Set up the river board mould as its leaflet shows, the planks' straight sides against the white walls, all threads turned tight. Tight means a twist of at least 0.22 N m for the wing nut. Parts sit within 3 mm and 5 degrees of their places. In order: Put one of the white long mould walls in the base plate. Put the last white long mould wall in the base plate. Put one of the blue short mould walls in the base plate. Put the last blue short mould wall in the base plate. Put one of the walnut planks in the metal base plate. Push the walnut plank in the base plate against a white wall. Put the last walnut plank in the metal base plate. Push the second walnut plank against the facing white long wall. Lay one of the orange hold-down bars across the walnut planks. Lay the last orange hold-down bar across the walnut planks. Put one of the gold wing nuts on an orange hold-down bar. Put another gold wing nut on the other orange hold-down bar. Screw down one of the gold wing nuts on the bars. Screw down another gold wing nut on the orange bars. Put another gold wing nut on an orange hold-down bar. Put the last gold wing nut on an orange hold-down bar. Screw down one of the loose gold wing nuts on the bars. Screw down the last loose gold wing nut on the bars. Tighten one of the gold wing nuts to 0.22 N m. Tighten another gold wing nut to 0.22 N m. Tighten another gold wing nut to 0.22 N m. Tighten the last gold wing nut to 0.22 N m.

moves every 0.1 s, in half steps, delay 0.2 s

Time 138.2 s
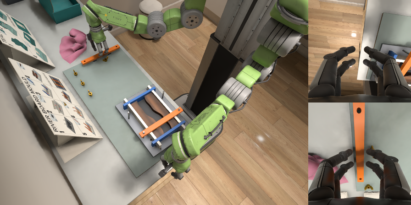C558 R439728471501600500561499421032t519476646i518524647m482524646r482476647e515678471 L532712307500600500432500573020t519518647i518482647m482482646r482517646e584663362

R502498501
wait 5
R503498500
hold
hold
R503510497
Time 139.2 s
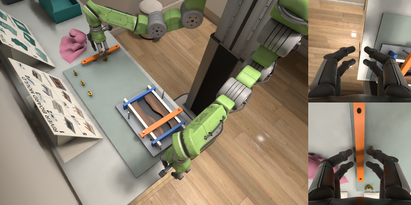C558 R439728471500600500561500421032t519476646i518524647m482524646r482476647e515678471 L532712307500600500432500573020t519518647i518482647m482482646r482517646e584663362

R503522497499502502500
R503526500
R503524500t500502500i500497500m500498500r500503500
R503516500t500504500i500495500m500495500r500505500
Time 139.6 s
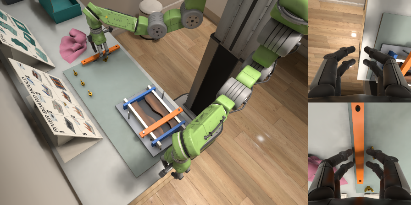C558 R439731471500600500560500420032t519476646i518524647m482524646r482476647e515680471 L532712307500600500432500573020t519518647i518482647m482482646r482517646e584663362

Rt500504500i500495500r500505500
Rt500504500i500495500m500495500r500505500
Rt500504500i500495500m500495500r500505500
Rt500504500i500495500m500495500r500501500
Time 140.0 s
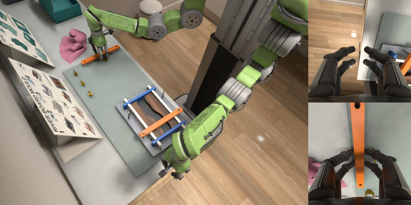C558 R439734471500600500560500420024t519479646i518520647m482520646r482480647e516681471 L532712307500600500432500573020t519518647i518482647m482482646r482517646e584663362

Rt500504499i500493498m500494498r500507498
Rt500512495i500481492m500482492r500520492
Rt500520491i500471485m500472486r500531485
Rt500522490i500468483m500470484r500533483
R502498501t500521490i500469483
hold
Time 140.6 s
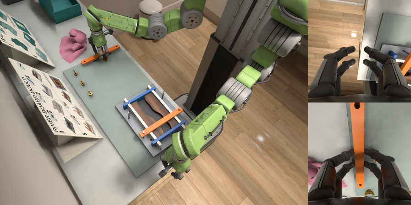C558 R439734471500600500560500420018t519482646i518516646m482517646r482483647e516681471 L532712307500600500432500573020t519518647i518482647m482482646r482517646e584663362

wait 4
R503480500
R507464495
R525454471
R547456442
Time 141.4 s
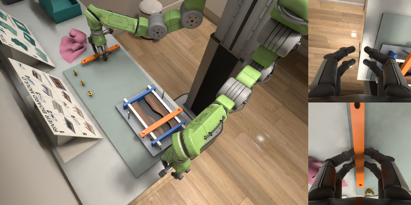C558 R439732471500600500560500420018t519483646i518516646m482517646r482483646e516681471 L532712307500600500432500573020t519518647i518482647m482482646r482517646e584663362

R567464415
R577476400
R581482396
R582484394e548498481
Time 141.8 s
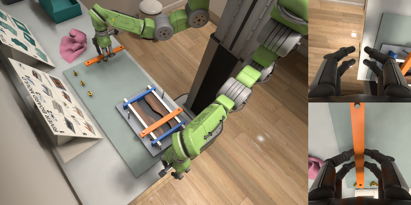C558 R449724458499600500560501420018t519483646i518516646m482517646r482483646e523680468 L532712307500600500432500573020t519518647i518482647m482482646r482517646e584663362

R582484394e543496484
R584484395e536494486 Le498500499
R583484397
R581484396
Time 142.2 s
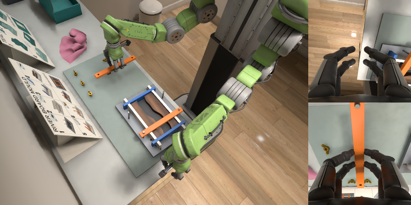C558 R464721439499600500560501420018t519483646i518516646m482517646r482483646e534680464 L532712307500600500432500573020t519518647i518482647m482482646r482517646e584663362

R582484394
R584484395
R583482397
R583482397
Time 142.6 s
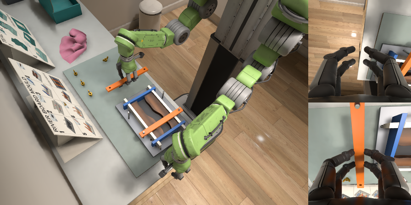C558 R483718414499600501560501420018t519483646i518516646m482517646r482483646e539680461 L532712307500600500432500573020t519518647i518482647m482482646r482517646e584663362

R579484402498502499500
R570488412 L502498501
R554496433
R536502457
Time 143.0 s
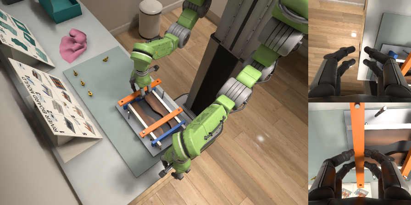C558 R499715393499600501560501420018t519483646i518516646m482517646r482483646e540679454 L532712307500600500432500573020t519518647i518482647m482482646r482517646e584663362

R517502480
R505500494
hold
R503498503
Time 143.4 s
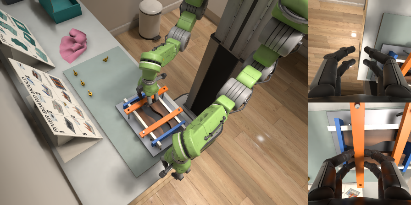C558 R505715385499600501560501420018t519483646i518516646m482517646r482483646e540679449 L532712306500600500432500573020t519518647i518482647m482482646r482517646e584663362

hold
hold
hold
hold
hold
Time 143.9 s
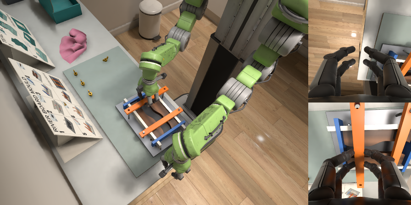C558 R505715385499600500560500420018t519483646i518516646m482517646r482483646e540680449 L532712306500600500432500573020t519518647i518482647m482482646r482517646e584663362

R499500504
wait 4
R500500503
R500504503
R500508503
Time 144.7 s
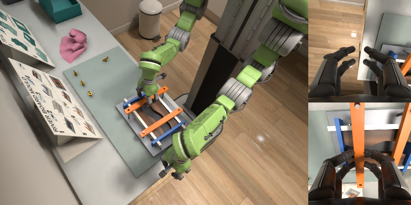C558 R505715385499600500560500420018t519483646i518516646m482517646r482483646e540680449 L532712306500600500432500573020t519518647i518482647m482482646r482517646e584663362

R500510503
R502510501e498502499
R502508501e500500500
R500510503e499502502
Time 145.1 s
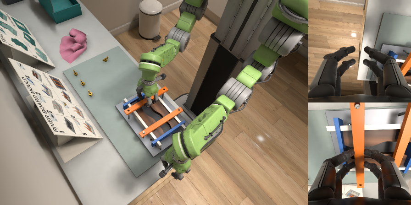C558 R505717386499600500560500420018t519483646i518516646m482517646r482483646e540681449 L532712306500600500432500573020t519518647i518482647m482482646r482517646e584663362

R500510503e499504502
R503510503e500502500
R503510503
R500510503
